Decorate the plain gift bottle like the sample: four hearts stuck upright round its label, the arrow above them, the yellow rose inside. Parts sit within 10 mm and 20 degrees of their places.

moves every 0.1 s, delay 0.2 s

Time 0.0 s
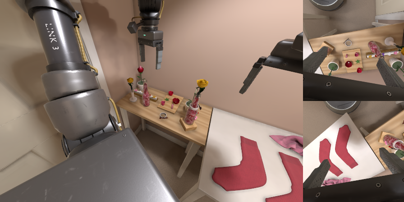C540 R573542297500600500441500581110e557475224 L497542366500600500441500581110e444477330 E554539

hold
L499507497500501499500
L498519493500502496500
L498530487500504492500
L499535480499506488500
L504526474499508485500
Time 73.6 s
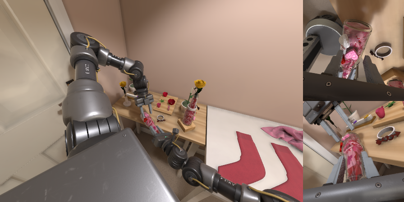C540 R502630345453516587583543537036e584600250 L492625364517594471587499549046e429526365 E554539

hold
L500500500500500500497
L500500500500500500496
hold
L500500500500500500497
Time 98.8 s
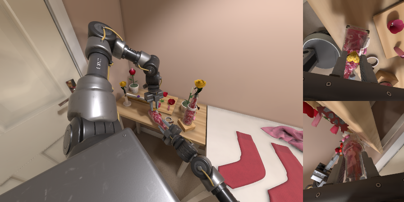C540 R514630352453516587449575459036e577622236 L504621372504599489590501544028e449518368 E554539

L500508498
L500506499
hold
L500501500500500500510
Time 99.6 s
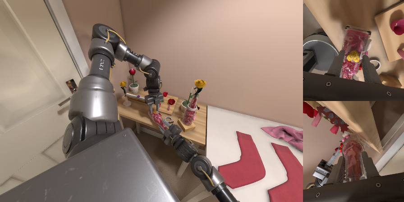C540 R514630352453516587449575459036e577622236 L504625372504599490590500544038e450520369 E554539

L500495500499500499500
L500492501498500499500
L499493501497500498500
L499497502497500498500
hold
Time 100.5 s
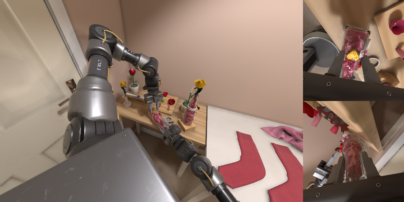C540 R514630352453516587449575459036e577622236 L504622372507599486590500544038e447520369 E554539

hold
hold
hold
hold
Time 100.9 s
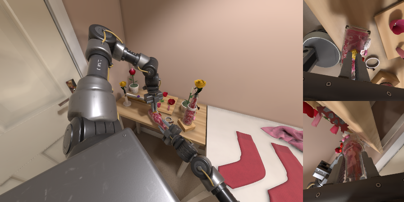C540 R514630352453516587449575459036e577622236 L504622372507599486590500544009e447520369 E554539

L500500500
L500502500
L501504499
L501504499
L501503499
L500502499
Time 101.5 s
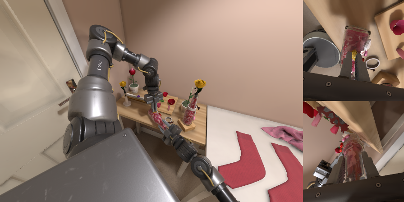C540 R514630352453516587449575459036e577622236 L504624372507599486590500544009e447521369 E554539

hold
L500503499
R500499500499500500500
hold
L500503500
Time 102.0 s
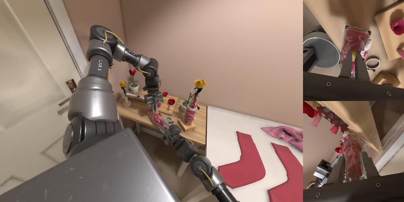C540 R514630352453516587449576459036e577622236 L504624372507599487590500544009e447521369 E554539

hold
hold
L500502500
R500499500500499500500 L500501500
L500500500
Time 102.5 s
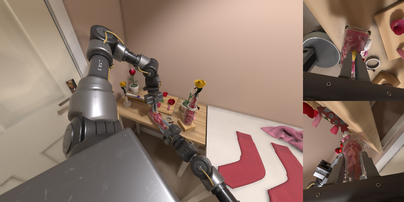C540 R514630352453516587449575458036e577622236 L504624372507599486590500544009e448521369 E554539

L500498500
L500496500
L500494500500500500540
R500500499 L499496500500500500540
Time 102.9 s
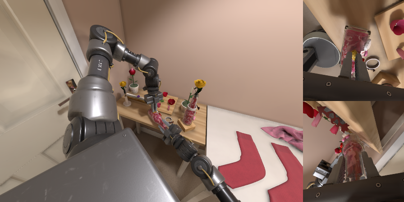C540 R514630352452517586450575458036e577622236 L504623372507599486590500544009e447521369 E554539

L500498500500500500540
L500500500500500500540
L500500500500500500540
L500500499500500500533
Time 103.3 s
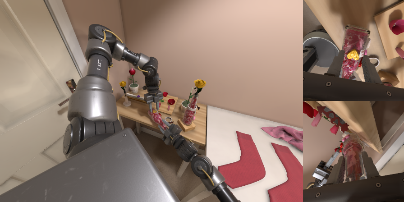C540 R514630352452516586450575458036e577622236 L504622372507599486590500544047e447520369 E554539

hold
hold
L502499501
R500497500 L511497503501500501500
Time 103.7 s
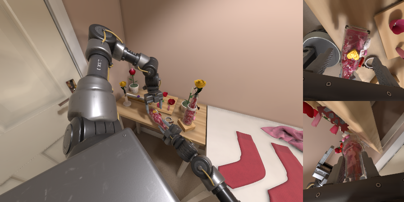C540 R514630352452516586450575458036e577622236 L504622372507599486590500544087e447520369 E554539

R500494500500500499500 L520496506
R500492500503500496500 L518498504502501499500
R500492501506500491500 L509503501502502497500
R498495501508501487500 L499506499502503496500
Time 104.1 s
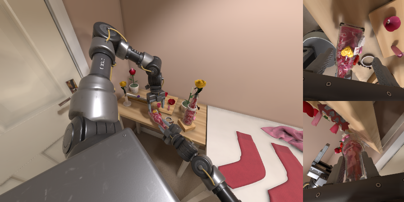C540 R514629352453517586450576458037e578621236 L508621374506599487590500544087e451519369 E554539

R498496502509501484500e503493505 L496507499502503495500
R499499502510501482500e503493505 L497506500503503494500
R500499502511501480500 L498505500503504493500
R499500502511501479500 L498506500503504493500
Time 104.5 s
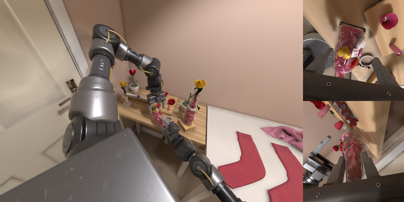C540 R514628352456517588465587466036e579620237 L509624373511599490591494541087e450520369 E554539

R499499502510501478500 L498507501502504493500
R499499503510501478500 L499507501502504493500
R499499502509501479500 L499506501503504494500
R499499502509501480500 L499505500503504494500
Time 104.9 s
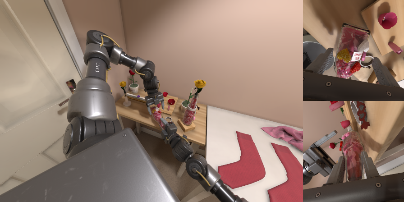C540 R513628354463516591495598480036e580616240 L508626374521597492592483535087e441526370 E554539

R499499501508501481500 L500504501502503494500
R499499502507500483500 L500504501501503494500
R499499501505500487500 L500503501501502496500
R500499501503500492500 L500502500
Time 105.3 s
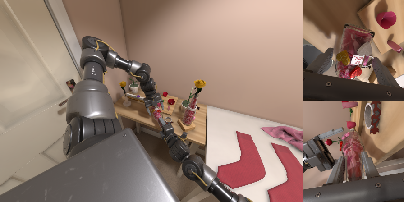C540 R513628354468516593518598489036e579615242 L508628374528596494592475531087e436530369 E554539

hold
hold
hold
hold
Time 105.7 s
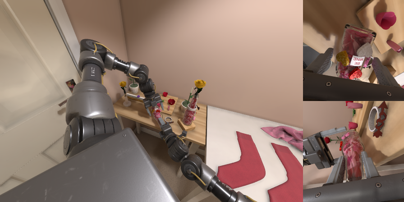C540 R513628355470516594528596492036e579613244 L508629375530595494592473529087e433532369 E554539

hold
L497490500e489502497
Re501498502 L494480501
L491469501
R499498499 L489464500498501501500
R500494499 L491461492495501503500
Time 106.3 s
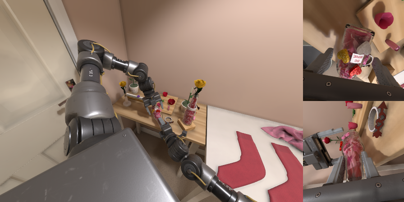C540 R513628355469516594527596492036e579612244 L507625375530595494592473529087e430533368 E554539

R500488499 L495460484492502506500
R501481500 L498459477491502508500
R501477499 L499457474492502508500
R501466498501498500500 L499456472494502506500
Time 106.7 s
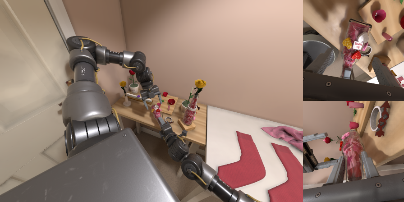C540 R513625355470517594527596492036e581611245 L503609371526596487593479529087e428524364 E554539

R501456496501496499500 L498457471495503506500
R505448492500494498500 L498457471496503505500
R510447486499493498500 L498457470498503505500
R517453478496492497500 L497458470499503505500
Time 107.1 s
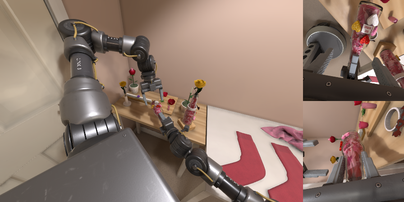C540 R513614354467517593528596493036e584606246 L503595362518596480595488528087e430514361 E554539

R521464471492492495500e539452495 L496459470500503505500e501474483
R528479464488492493500 L495459470501503504500
R533491459485492491500 L494459469502503504500
R537502455483493491500 L494460469503503504500
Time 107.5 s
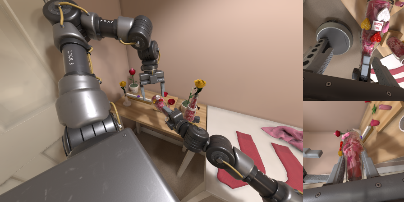C540 R518596347459524588533594490036e597591246 L502578351511597478597495525087e431503354 E554539

R539508454482494490500 L493461469504503504500
R540514455482496490500 L492462469506502503500
R540515457481498490500 L492463469507502502500
R540514457479500490500 L492463468508502501500
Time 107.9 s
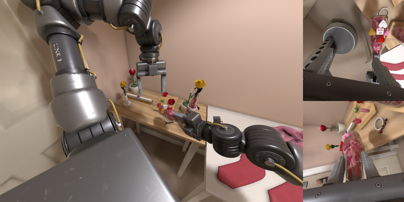C540 R532596330456547576546585474036e612572239 L499563339505598482598499521087e430493344 E554539

R540511458478501490500e512454486 L493463468508501500500e495486477
R539508460477503490500 L495464467509500499500e491481463
R539504463476504490500 L497464467509500499500e494482464
R538498466474506490500e493449499 L499464467508500499500e497481463
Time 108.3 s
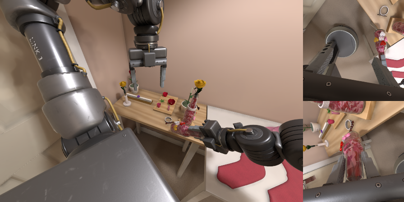C540 R549601312465574557558565451036e619551232 L496547326503600494598498518087e426483329 E554539

R537492468474508491500e486442501 L501464467507501499500e501485470
R536488472473510491500e479436503 L503469472506500499500e502485470
R535486473474511492500e474437503 L502475478505500499500e507489481
R532486475476510493500e472446503 L501485487e507495495
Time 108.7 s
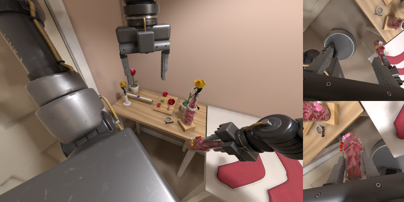C540 R563600299480593530560536429036e615530231 L496533313505600506598494518087e426476315 E554539

R531489477479510495500e472454503
R527493481484508496500e478467502
R524496484488507497500e484477501 L501501501500500500500
R515498490e490488501 L500500499
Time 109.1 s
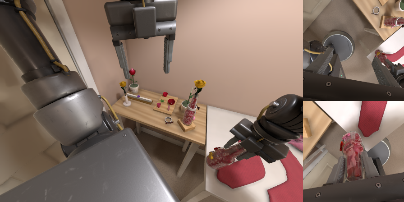C540 R574596290490599505553510415036e608515232 L496528309506599509598493518087e427474313 E554539

hold
R501500499500500500500
hold
R500499500499500500500
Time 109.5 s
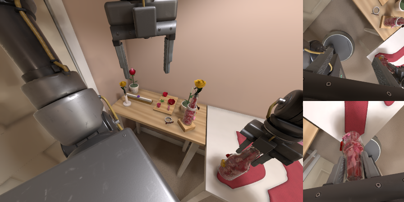C540 R581595286492600494547499412036e603509232 L496528308506599509598493518087e427474313 E554539

hold
hold
hold
R499498500 L500498500
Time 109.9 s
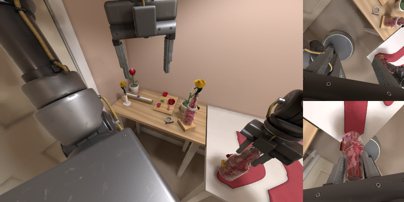C540 R581594286492600494547498412036e603509232 L496528308506599509598493518087e427474313 E554539

R499494500e500494500 L500494500e500494502
R500487500e500487500 L500487500e500487502
R500480500e500480500 L500480499e500480502
R500474500e500476499 L500475499e500476497
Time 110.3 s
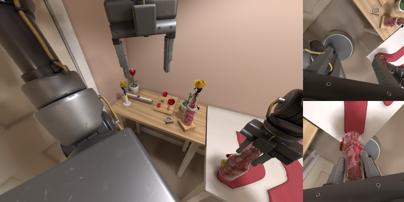C540 R580594286492600494547498412036e603509232 L496527308506599509598493518087e427475313 E554539

R500470499e499473499 L500471499e501474495
R500470499e499473499 L500471500e501474497
R500474499e499475499 L500474500e500475499
R500476500e500476500 L500477500e500476500
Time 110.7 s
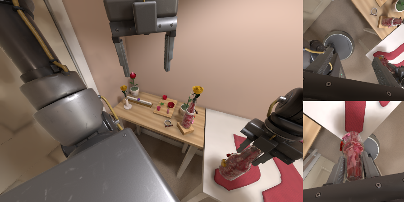C540 R580593286492600494547498412036e603509232 L496526308506599509598493518087e428475312 E554539

R500477500e500476500 L500477500e500477500
R500476500e500476500 L500476500e500477500
R500476500e500476500 L500476499e500477500
R500476500e500476500 L499477499e499477500
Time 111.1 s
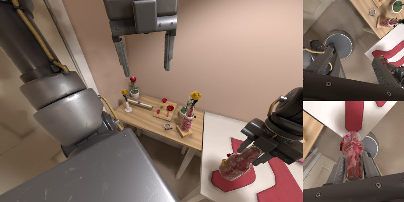C540 R580593286492600494547498412036e603509231 L496526308506599509598493518087e428475311 E554539

R499476500e500476500 L499477500e500477500
R499476500e500477500 L500477500e500477501
R500476500e500476500 L500476500e500476500
R500476500e500476500 L500476500e499476500
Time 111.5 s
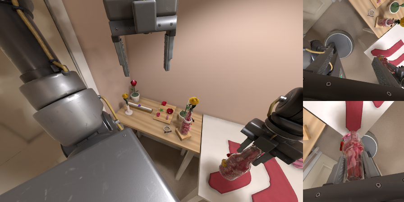C540 R580593286492600494547498412036e603509232 L496526309506599509598493518087e428475312 E554539

R500478499e501477500 L500478500e499477503
R500483499e502481501 L500484499e499481507
R500490500e502489501 L500491500e499488506
Re501496501
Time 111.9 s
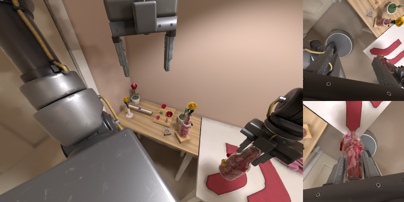C540 R580594286492600494547498412036e603509232 L496527309506599509598493518087e428475312 E554539

hold
hold
hold
hold
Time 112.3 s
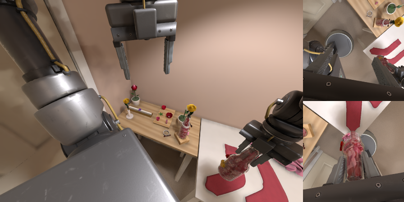C540 R580595286492600494547498412036e603509232 L496528309506599509598493518087e427474313 E554539

B500500502
B500500507
B501500515
B502500523
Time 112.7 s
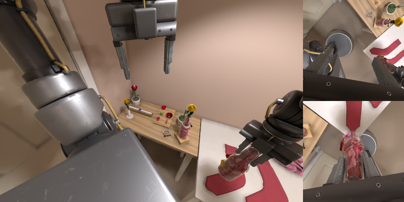C540 R580595286492600494547498412036e603509232 L496528309506599509598493518087e428474314 E554539

L498500500 B502500530
B503500538
B503500545
B504500551
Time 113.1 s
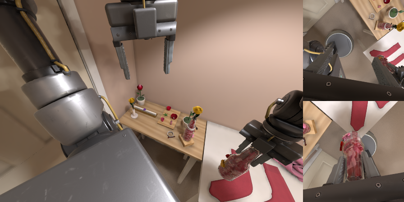C540 R580595286492600494547498412036e603509231 L496528309505599509598493518087e428474314 E554539

R499499501 B504500556
B505500563
B505500568
B505500572
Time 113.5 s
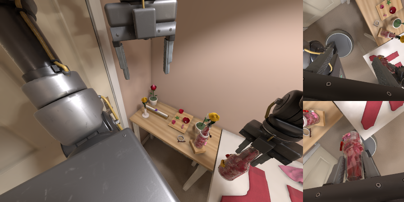C540 R580595286492600494547498412036e603509233 L496528309506599509598493518087e427475314 E554539

B505500576
B506500581
B506500583
R499499500 B506501585
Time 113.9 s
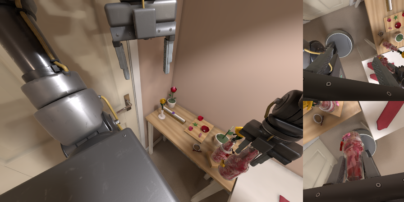C540 R580595286492600494547498412036e603509229 L496528309506599509598493518087e430475315 E554539

L499500500 B506501588
B506501587
B507501589
L499499499 B507501587
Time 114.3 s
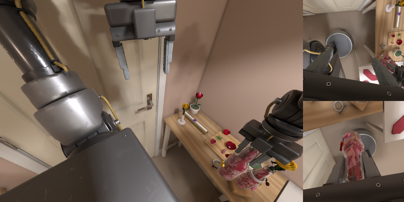C540 R580595286492599494547498412036e603509228 L496528309506599509598493518087e430475315 E554539

B506501586
B506501585
B506501582
B506501579
